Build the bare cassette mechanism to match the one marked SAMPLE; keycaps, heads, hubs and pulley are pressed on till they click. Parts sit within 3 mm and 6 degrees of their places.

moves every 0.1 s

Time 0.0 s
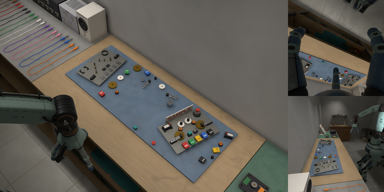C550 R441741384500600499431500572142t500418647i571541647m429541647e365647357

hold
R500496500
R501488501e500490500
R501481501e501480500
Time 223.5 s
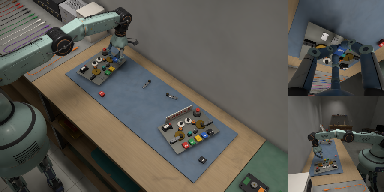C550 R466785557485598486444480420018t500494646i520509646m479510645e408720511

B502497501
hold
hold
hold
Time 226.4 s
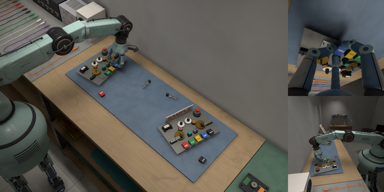C550 R466796557483598489444482419018t500494646i520509645m479510645e409719511

R500505500t500513492i477490487m522488487
R500507500
R500508500
R500509500i477490488m522489488
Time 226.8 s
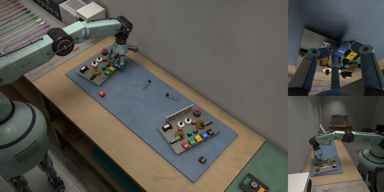C550 R466797557484598489444482419016t500495645i519509645m480509644e409721511

R500511500
R500513500
R499515500t500514491m523490488
R499516499
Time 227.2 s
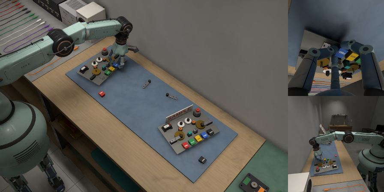C550 R466798557484598489444482419014t500498643i519509644m479508644e409722511

R500500500
hold
R500501499
hold
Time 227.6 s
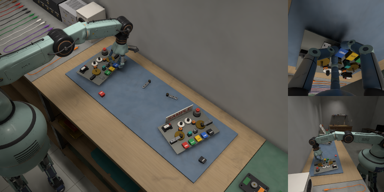C550 R466797557484598489444482419014t500498643i519509645m479508645e409722511

hold
hold
R500500500
hold
hold
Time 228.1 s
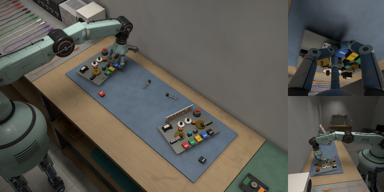C550 R466797557484598489444482420015t500498643i520509645m479508645e409722511

hold
Rt500507496i485493493m516494493
Rt500502499i496498499m504498499
Rt500498500i501501500m499501500
Rt500496500i503502500m497502500
Rt500491501i505503500m495504500
Rt500477502i509507500m491508500
Rt500480503i507506501m493507501
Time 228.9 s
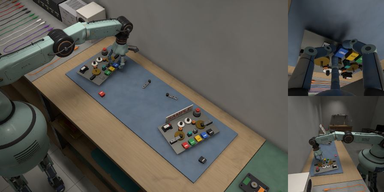C550 R466797557483598489444481420029t500489643i525512645m474512646e409722511

Rt500482503i502503501m499503501
R499499501t500487503i496499501m504499501
R499494500t500489503m506498501
R500484498t500489503m505498500
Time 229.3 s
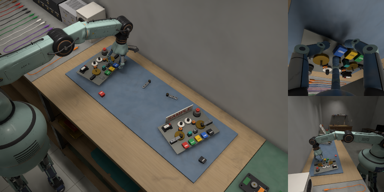C550 R466796557483598489443482420042t500473646i525515647m473515647e409721511

R502470493t500492502
R508463483500501499500t500500501
R518472464501501498500t500505499
R526487449501501497500t500506499
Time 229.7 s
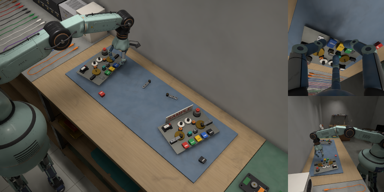C550 R470783549485598490442483420042t500468648i524514646m476513647e409707506

R530495442502502496500
R529499442502503496500t500502500
R529499441502503496500
R530499441502502496500
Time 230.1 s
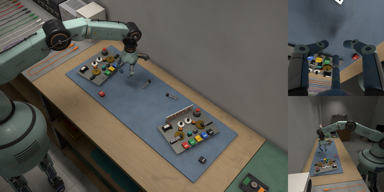C550 R483782523490599494439489422039t500472647i524514646m476513647e413697493

R530499442502502495500
R530500441502503495500
R530500441502503496500
R529500443501502496500
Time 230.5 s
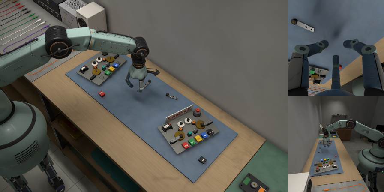C550 R495782501495600498436495424039t500472647i524514646m476513647e418695478

R527500447501502497500
R523500455501501497500
R516501468
R511500479500501499500
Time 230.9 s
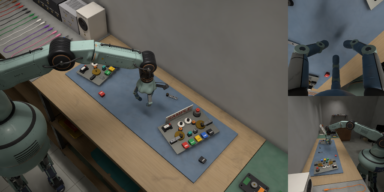C550 R506782479499600500434499425039t500472647i524514647m476513647e423700467

R505500491
hold
hold
B499500500
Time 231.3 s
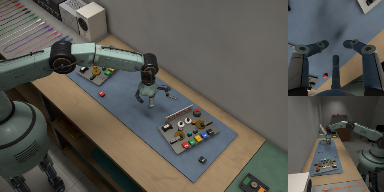C550 R508782476500600500433500426039t500472647i524514647m476513647e424702466

B493500500
B483501500
B472501500
B462502500
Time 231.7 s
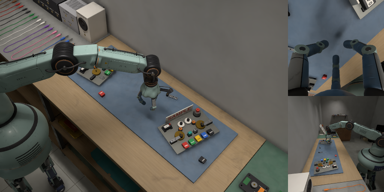C550 R510782473500600499433500426039t500472647i524514646m476513647e428702462

B453502500
B446502500
B440503500
B436503500
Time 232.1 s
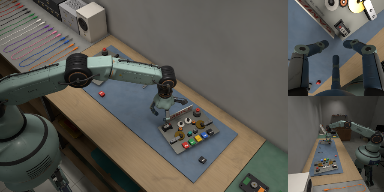C550 R527782455500600500433500426039t500472647i524514646m476513647e443701445

B434503500
B433503499
R500500500 B433503499
B437503500
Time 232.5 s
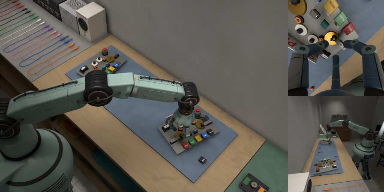C550 R548782433500600500433500426039t500472647i524514647m476513647e463702423

B441503500
B446502500
B455502500
B463502500
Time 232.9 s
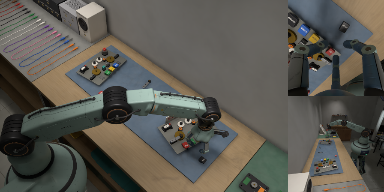C550 R564782416500600500433500426039t500472647i524514646m476513647e479702406

B473501500
B483500500
hold
hold
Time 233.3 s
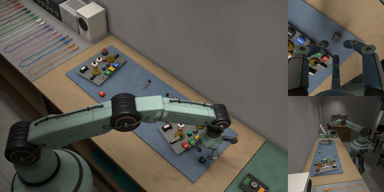C550 R570782410500600500433500426039t500472647i524514646m476513647e485702400

hold
hold
hold
hold
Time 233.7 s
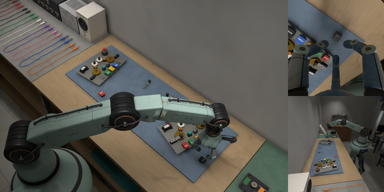C550 R569782410500600500433500426039t500472647i524514647m476513647e485702400

hold
hold
R500509500t500496500i503502500m496502500
R501519500
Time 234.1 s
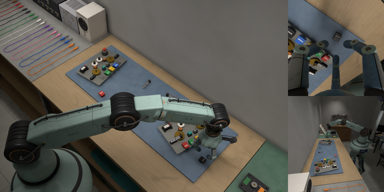C550 R569783410500600500433500426040t500472647i524514647m476514647e485702400

R501528500m497502500
R501531500
R501528500500499500500i501500500
R501522501
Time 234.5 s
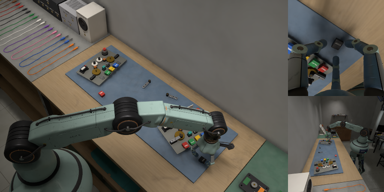C550 R569794410499600500433499426047t500468647i527516647m473515647e487709400

R500514501
R500509500
hold
hold
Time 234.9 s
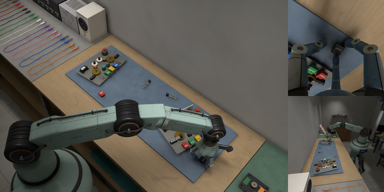C550 R570800410499600500434499425047t500468647i527516647m473515647e488712401

hold
hold
Rt500506500i496498500m504498500
hold
Ri496498500m504498500
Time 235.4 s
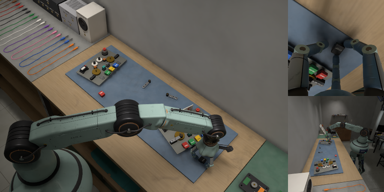C550 R570800410500600500434500425039t500473647i524514647m476514647e488712401

Rt500506500i496497500m504498500
Rt500505500i496497500m504498500
Rt500505500i496497500m504497500
Rt500506500i499500500m501500500
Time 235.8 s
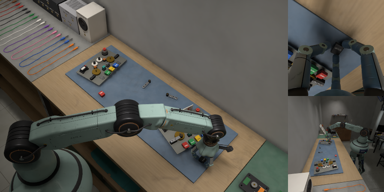C550 R570800410500600500434500425031t500479647i522512647m478512647e488712401

Rt500505500i500501500m500501500
Rt500505500
Rt500506500
Rt500505500
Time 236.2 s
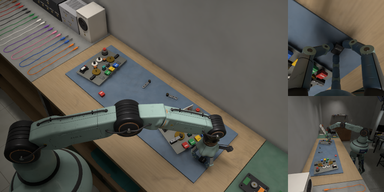C550 R570800410500600500434500425028t500486647i522513647m478513647e488712401

Rt500506500
Rt500503498i493496497m506496497
Rt500506496i488493495m512493495
Rt500508494i485491493m515491493
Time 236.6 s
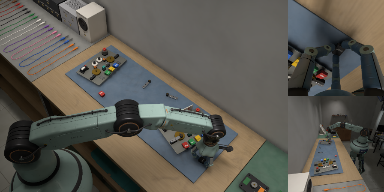C550 R570800410500600500434499425022t500489646i520510646m479511646e488712401

Ri486493494
R500496500i487495495
R499489501i487496495
R497477507t500506497
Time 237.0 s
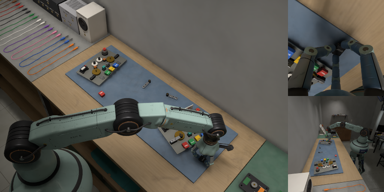C550 R569797411500600500434499425021t500490645i520510646m479511646e487710401

R493464517500499500500
R488460532
R482469548499498501500
R478480559
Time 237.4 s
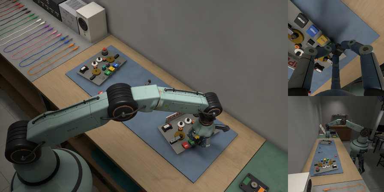C550 R563782427499600499435499424021t500490645i520510646m479511646e482698408

R476490563499498501500
R475497564499497501500
R475499564499497501500
R475500565499498501500
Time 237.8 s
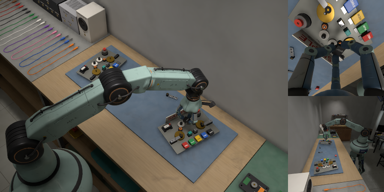C550 R552780455499600497438497421021t500490645i520510646m479511646e476695423

R476500564500498501500i486496494
R475501564500498502500
R475500565500498502500
R477502560500498501500
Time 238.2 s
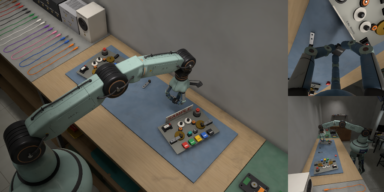C550 R541780483497600496441495420021t500490645i520510646m479511646e472703437

R479504555500498500500m515494493
R484508542
R490514524500499501500
R496513510
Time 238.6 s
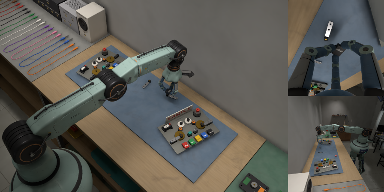C550 R535785498497600495442494419021t500490645i520510646m479511646e470720446

R499507503
hold
Rt500505498m516495494
hold
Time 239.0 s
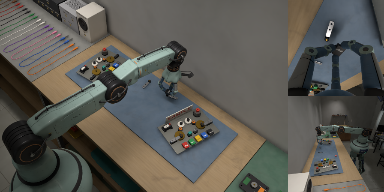C550 R535785498497600495442494419021t500490645i520510646m479511646e470723446

B503500500
B510500500
Rm516494493 B520500500
B531500500
